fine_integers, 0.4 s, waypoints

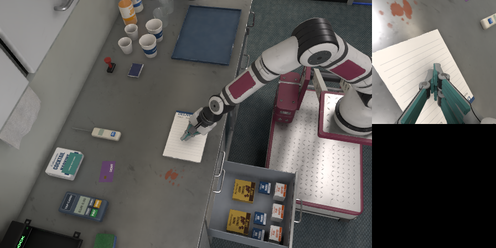R 467 -617 950, 17 -54 -83, -49 -77 40, 0. Camera 1016 -366 2047, -47 -21 -86, -24 96 -10
46690,-61684,95031,25273,-6100,4144,0

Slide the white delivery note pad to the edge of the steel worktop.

48866,-58043,95031,25334,-6130,4222,0
